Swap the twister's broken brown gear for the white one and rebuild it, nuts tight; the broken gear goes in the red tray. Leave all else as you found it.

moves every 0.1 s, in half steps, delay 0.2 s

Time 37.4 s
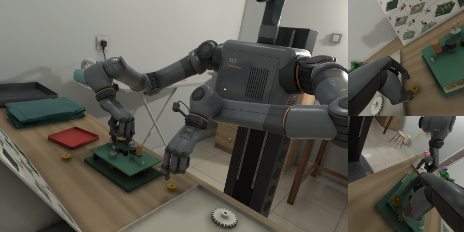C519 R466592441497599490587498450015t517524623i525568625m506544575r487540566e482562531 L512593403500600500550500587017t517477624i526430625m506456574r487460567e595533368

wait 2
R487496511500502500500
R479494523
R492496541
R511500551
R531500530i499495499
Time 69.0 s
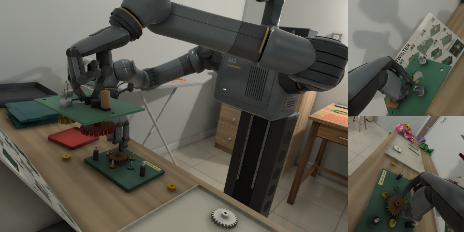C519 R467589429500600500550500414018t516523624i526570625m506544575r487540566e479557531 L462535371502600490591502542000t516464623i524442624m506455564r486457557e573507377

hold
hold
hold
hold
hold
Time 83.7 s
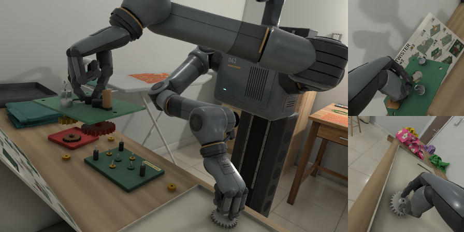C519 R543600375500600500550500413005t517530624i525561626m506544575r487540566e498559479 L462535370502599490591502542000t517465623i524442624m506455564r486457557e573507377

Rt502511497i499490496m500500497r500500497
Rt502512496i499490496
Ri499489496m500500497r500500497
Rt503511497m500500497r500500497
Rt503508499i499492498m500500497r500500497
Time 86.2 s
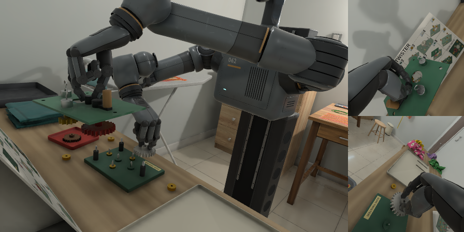C519 R486580415500600499571499430003t517532623i525558625m506545564r486543557e476550515 L462535370502600490591502542000t517465623i524442624m506455564r486457557e573507377

R432518548500492500500t502506499m500500501r500499501
R445522539500492500500t502505499i499494498m500500502r500499502
R467530523m500500503 Lt503484494
R489534508r500499502
R501524503
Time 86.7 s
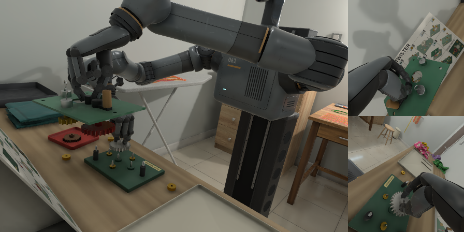C519 R467587428500600500577499436004t517531624i525559625m506544566r487542558e475549524 L462535371502599490591502542000t517465623i524442624m506455564r486457557e573507377

hold
hold
hold
hold
hold
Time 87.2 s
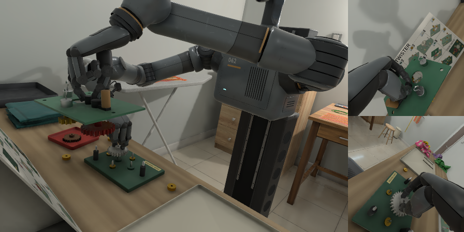C519 R467590429500600500577500436004t517531624i525559625m506545567r487541560e475551524 L462535370502599490591502542000t516464623i524442624m506455564r486457557e573507377

hold
hold
hold
R502500501500504500500
R503504504500512500500
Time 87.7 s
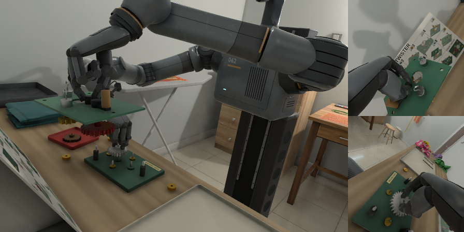C519 R467590428500600500577500436004t517531624i525559625m506545567r487541560e475550524 L462535370502599490591502542000t516464623i524442624m506455564r486457557e573507377

R504506505500516500500e500500521
R503508504500512500500
R501510503500506500500
R502508501
R502508501
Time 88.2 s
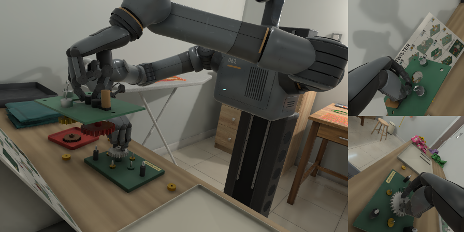C519 R467591429500600500570500429004t517531624i525559625m506545567r487541560e475551527 L462535371502599490591502542000t516464623i524442624m506455564r486457557e573507377

R502508501
R502508501
R502508501
R502508501
R500508500
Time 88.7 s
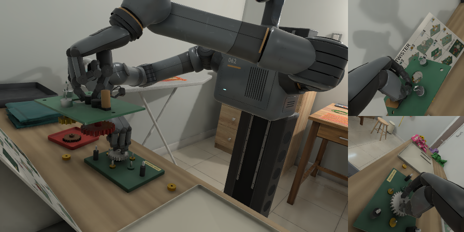C519 R468594429500600500570500429004t517531624i525559625m506545567r487541560e476552527 L462535370502599490591502542000t516464623i524442624m506455564r486457557e573507377

R500508500
R502510501
R501508503 Lt505484494
R502498501
Rt501507498
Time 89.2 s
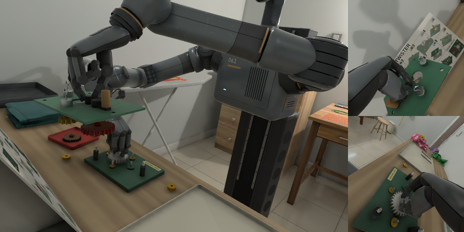C519 R468596429500600500570500429004t517531624i525559625m506545567r487541560e476553527 L463535371502599490591502542000t516464623i524442624m506455564r486457557e573507377

R500500500
Rm500500499r500500499
hold
hold
Rt502506499
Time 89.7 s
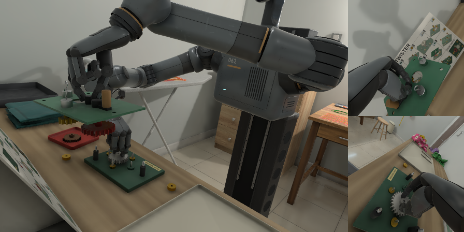C519 R468596429500600500570500429004t517531623i525559625m506545567r487541559e476553527 L462535370502599490591502542000t517465623i524442624m506455564r486457557e573507377

Rm500500501r500500501
R501498503499504502500
R501498503499506502500
R502498501500504500500
hold
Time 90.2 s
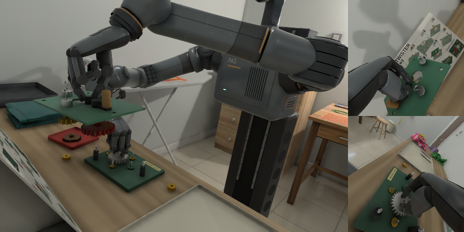C519 R468596429500600500569500427004t517531624i525559625m506544567r487541560e477553528 L462535370502599490591502542000t517465623i524442624m506455564r486457557e573507377

hold
hold
hold
hold
hold
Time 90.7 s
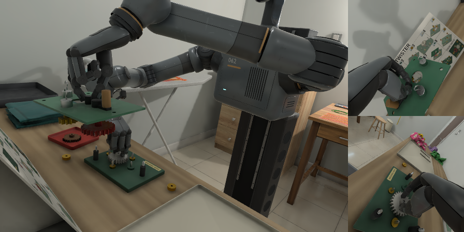C519 R468596429500600500568500427004t517531624i525559625m506545567r487541560e477553528 L462535370502599490591502542000t517465623i524442624m506455564r486457557e573507377

Ri499495499 L505494503
Rt501503499i500498499 L526488516
Rt500499500i500500499 L549482531502500501500
R501496503i500501500 L570476544
R502492501t500498500i500501500 L582472550
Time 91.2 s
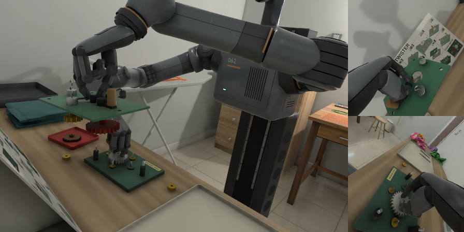C519 R468596429500600500568500427005t517531624i525560625m506545567r487541560e477553528 L467534374502600491591502542000t517465623i524442624m506455564r486457557e577507374

R502480501t500498500i500502500 L587472553503500499500e564484477
R497466501t500496500i500504500 L583476557e559486482
R478448502500504500500t500492500i501509500m500499504r500499503 L569496566503500499500e542494488
R457440500500510500500t500492500i501510500m500500505r500499505 L548520571504500500500e524504493
R436456498500518500500m500500506r500499505 L514548568e494516499
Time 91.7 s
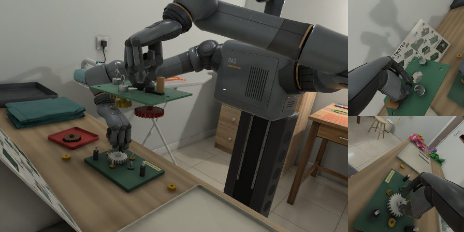C519 R466588429500600500567500426012t517526624i525565625m506544568r487541560e475550528 L489529389501600492591503542000t517465623i524442624m506455564r486457557e593505368

R420478498500524500500m500500504r500500504 L482568563e465524506
R406494498500526500500 L468580560504500497500e454532510
R400498497500528500500 L466578556e453536511
R406508498500528500500m500500501 L466576555e451538515
R415520498499526502500 L468576556502502501500e452536518
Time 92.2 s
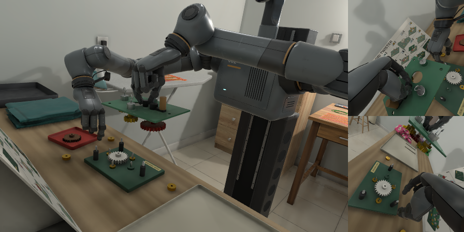C519 R446582429500600500552500414021t517520624i526572625m506544574r487540566e473546525 L487546405502600494591501542000t517465623i524442624m506455564r486457557e588510369

R433544498499520502500 L468576556e452534522
R455564499499512502500 L469574554502500501500e455536526
R476564499 L472568549e459536526
R491552500501502503500 L477558540e467530523
R500530500 L487550525e480526517
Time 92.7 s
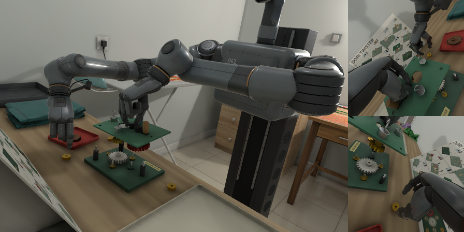C519 R427595428501600500535499406021t517520624i526572625m506544575r487541566e474546516 L477569421502600496591500542000t517465623i524442624m506455564r486457557e572522377

L497540510e494524508
L501522503e502514501
Le500502500
R502498501
hold
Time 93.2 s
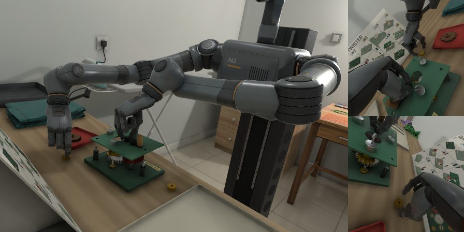C519 R426599428500600500535500406021t517520624i526572625m506544575r487541566e474547515 L475579424501600496591500542000t517465623i524442624m506455564r486457557e569527379

hold
hold
hold
hold
hold
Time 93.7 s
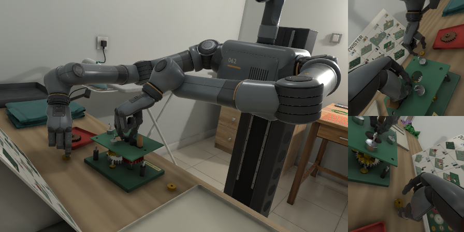C519 R427599428500600500535500406021t517520624i526572625m506544575r487541566e474547515 L475579424501600496591501542000t517465623i524442624m506455564r486457557e569527379

hold
L504498502499500506500
L505504503497500514500
L505506503498500512500
L504506502499500506500
